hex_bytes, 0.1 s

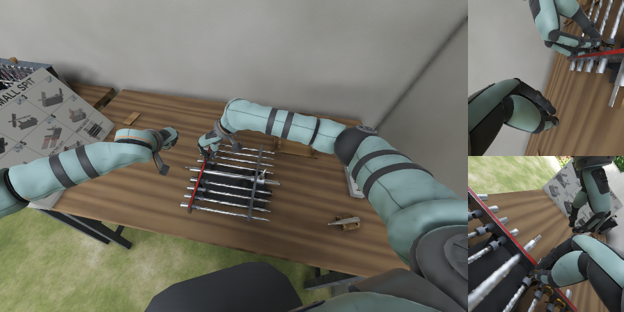R -72 501 398, 2 100 -2, -100 2 9, 0, tips 13 34 104, 18 45 106, 3 44 105. L -202 468 419, -24 91 34, -49 19 -85, 3, tips 13 -32 105, 18 -47 105, 3 -47 105. Base. Camera 613, 2 78 63, 100 -2 0

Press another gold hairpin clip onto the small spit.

7FB8038297F98037EAFFF800800800800800800800800800800800800800800800F5B800800800800800800800800800800800800
